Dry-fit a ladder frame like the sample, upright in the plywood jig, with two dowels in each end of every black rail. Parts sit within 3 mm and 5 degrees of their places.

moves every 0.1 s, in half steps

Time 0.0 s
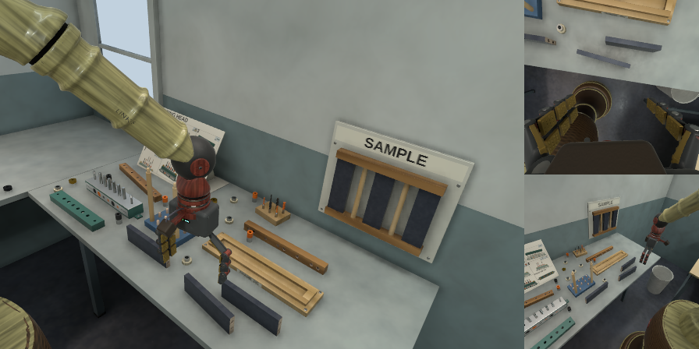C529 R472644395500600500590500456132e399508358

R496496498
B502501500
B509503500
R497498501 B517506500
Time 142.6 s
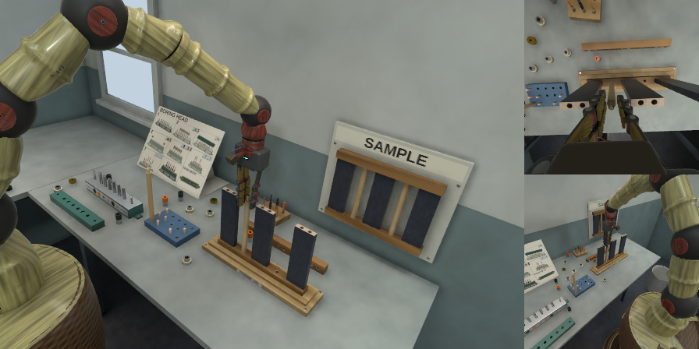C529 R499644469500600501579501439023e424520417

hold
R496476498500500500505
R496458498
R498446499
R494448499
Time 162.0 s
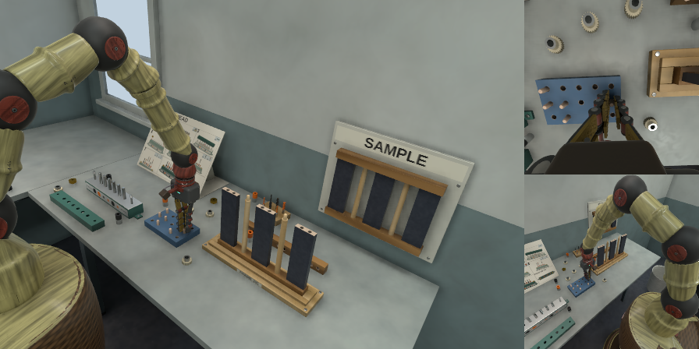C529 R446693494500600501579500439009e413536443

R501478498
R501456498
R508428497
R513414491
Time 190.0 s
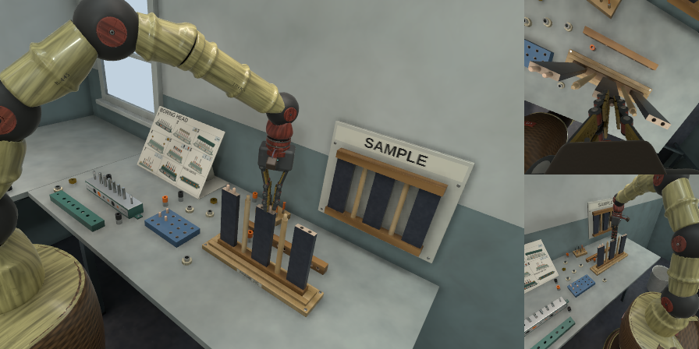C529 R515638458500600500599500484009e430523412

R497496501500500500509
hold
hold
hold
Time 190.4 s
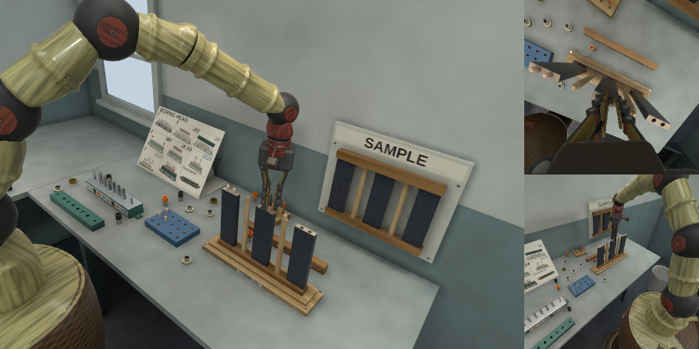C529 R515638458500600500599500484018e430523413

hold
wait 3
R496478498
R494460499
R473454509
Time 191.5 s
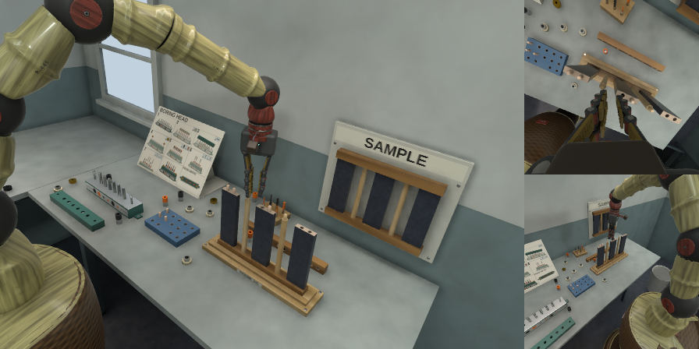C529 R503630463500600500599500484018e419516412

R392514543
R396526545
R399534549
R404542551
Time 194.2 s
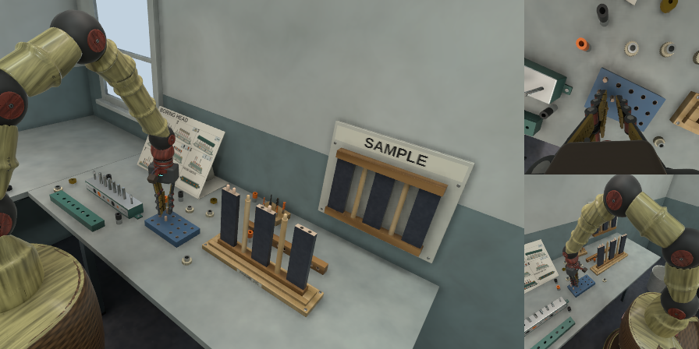C529 R425687510500600500599500484018e400535449

hold
hold
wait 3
R503512499
R503526499
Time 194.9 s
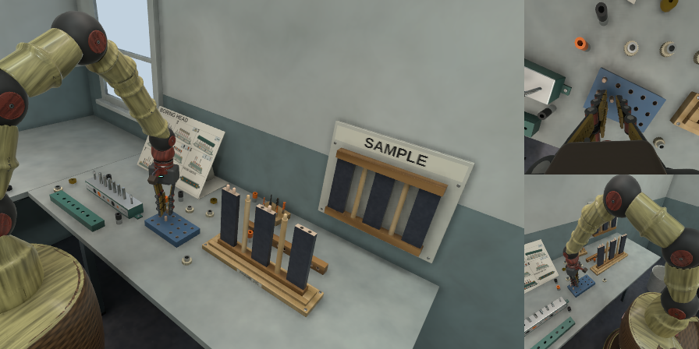C529 R426688510500600500599500484018e400535449

R501530498
R501520498
R501506498
hold
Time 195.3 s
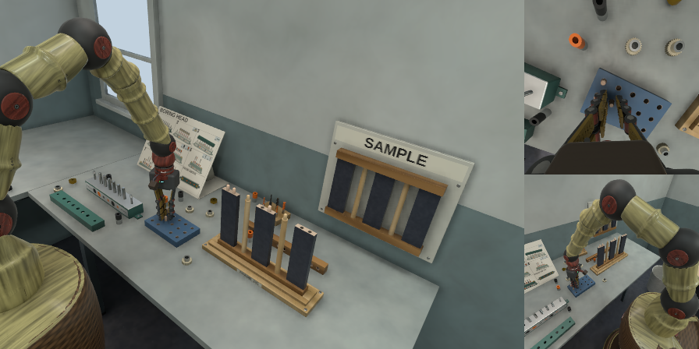C529 R426693510500600500599500484018e401539451

hold
hold
R501498498500500500489
hold
hold
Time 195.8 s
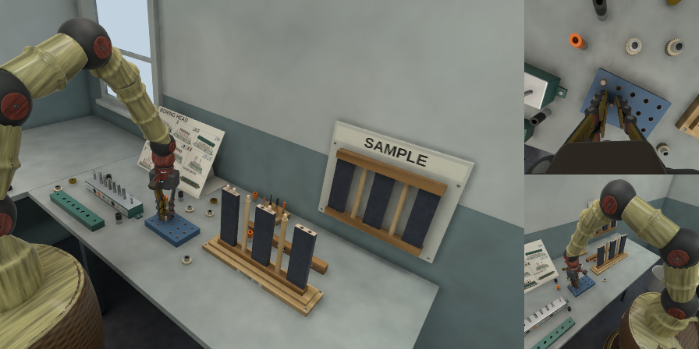C529 R426693510500600500599500484018e401539452

hold
hold
hold
hold
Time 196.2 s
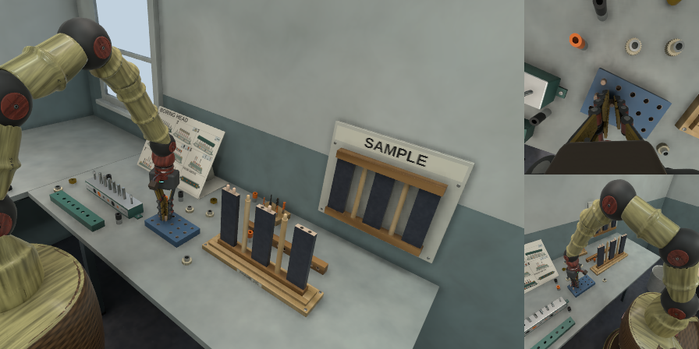C529 R426693510500600500599500484009e401539451

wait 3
R501478498
R502458496
R508436493
R518424482
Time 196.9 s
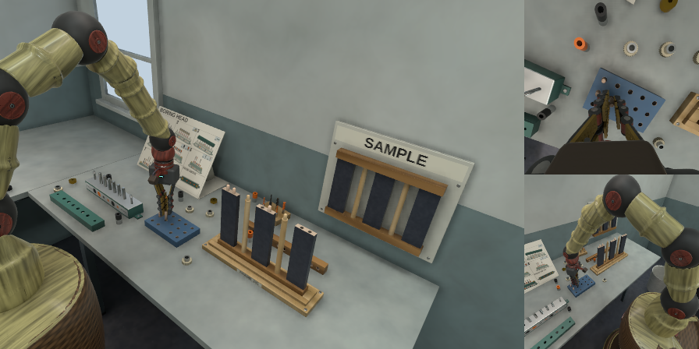C529 R426686510500600501599500484009e400534448

R536416471
R553414459
R565420449
R571426445
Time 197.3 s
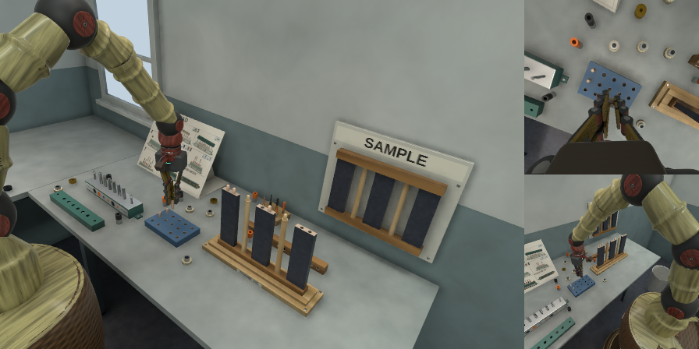C529 R436669503500600501599500484009e401524436

R575434441
R577436442
R578438440
R578438440
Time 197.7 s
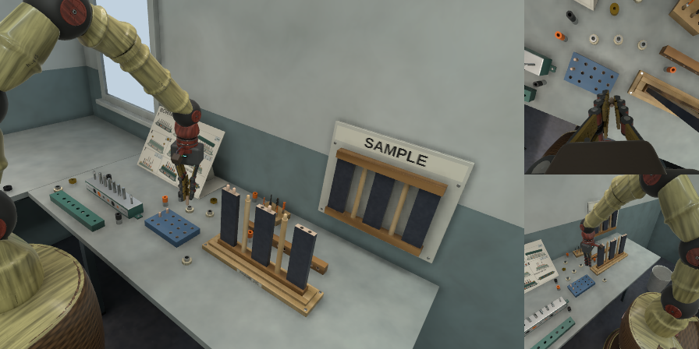C529 R451656491500600501599501484009e404518425

R579436443
R581436443
R582438446
R583438449
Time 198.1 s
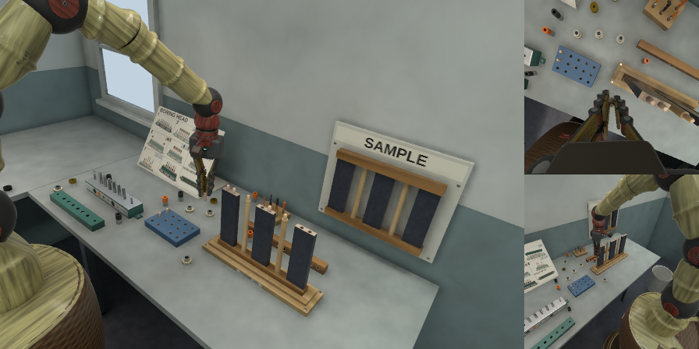C529 R468643480500600501599501484009e407515417

R583438451
R587438453
R589444454
R592452456
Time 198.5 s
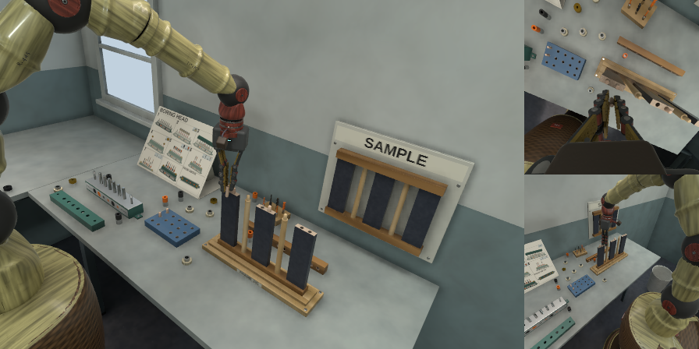C529 R486631471500600501599501484009e412514412

R595468459
R595484464
R581502470
R564512478
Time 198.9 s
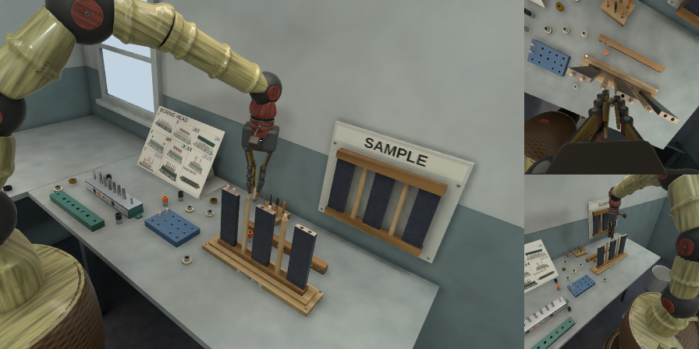C529 R505628463499600501599501484009e422518412

R536518486
R512518493
R499510497
hold
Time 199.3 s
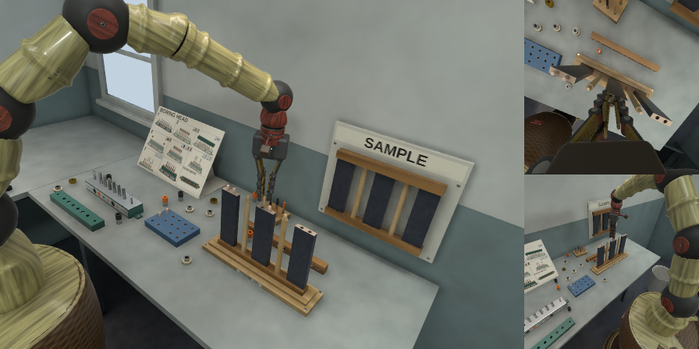C529 R511632461499600500599501484009e426521413

hold
hold
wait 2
R494496499
R493496501
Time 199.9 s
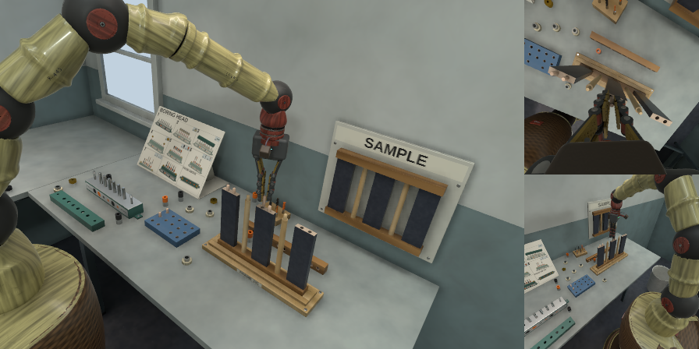C529 R511632461500600500599500484009e426521413

R493496501
hold
hold
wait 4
R498498499
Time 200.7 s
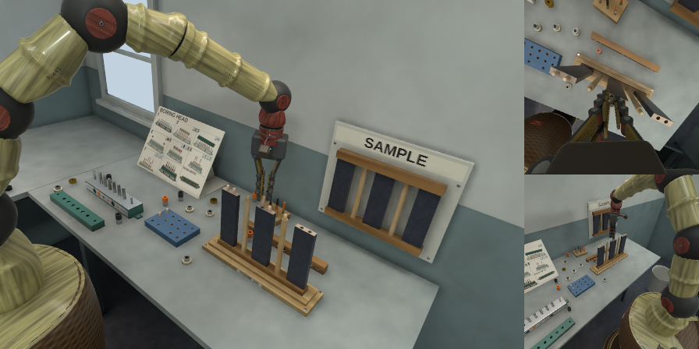C529 R510632462500600500599500484009e426520413

R497502501
R497506501
R496508498
R496508498
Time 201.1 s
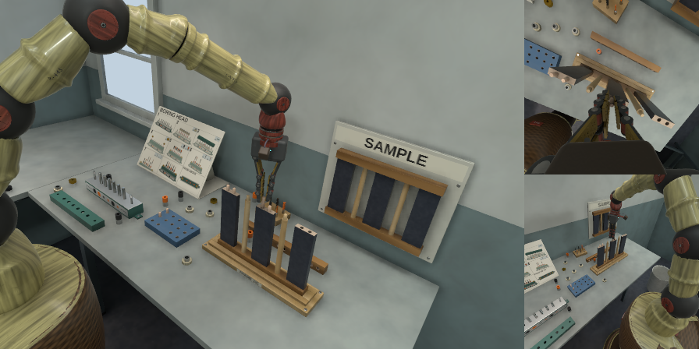C529 R510634462500600500599500484009e426521413

R496508498
R498508499
R498508499
R498508499
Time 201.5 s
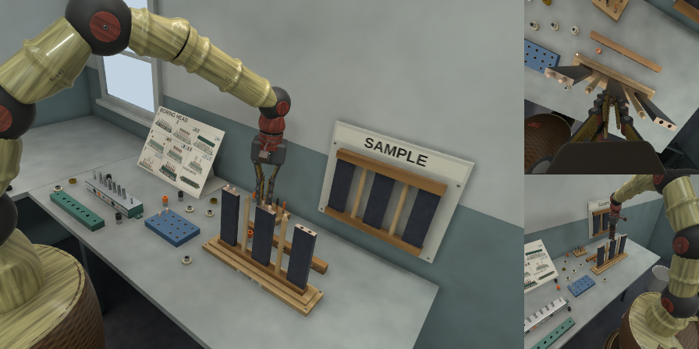C529 R510636462500600500599500484009e427522413

R496508498
R496506498
hold
hold
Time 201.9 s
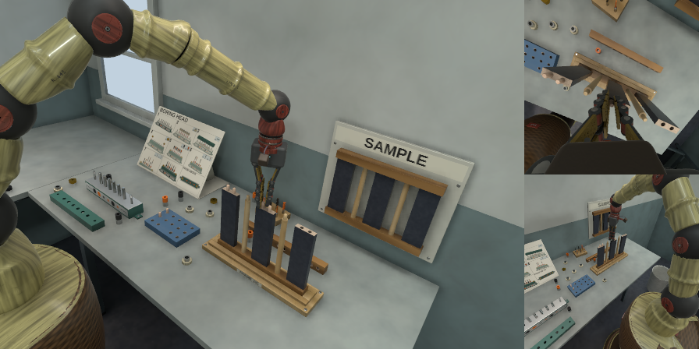C529 R510638462500600500599500484009e428522414

hold
R496496498500500500509
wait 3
R497496501
hold
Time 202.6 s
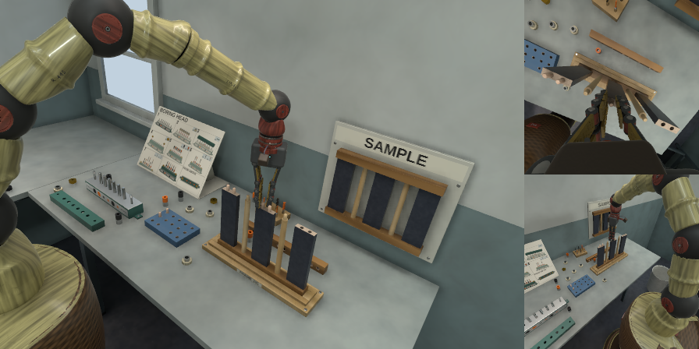C529 R510638462500600500599500484016e428522414

hold
hold
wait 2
R496476498
R494458499
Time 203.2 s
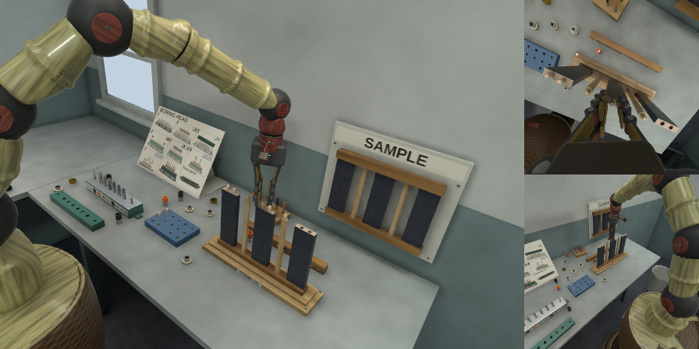C529 R510637462500600500599500484018e427522414

R472452507
R445464518
R415480530
R396496536
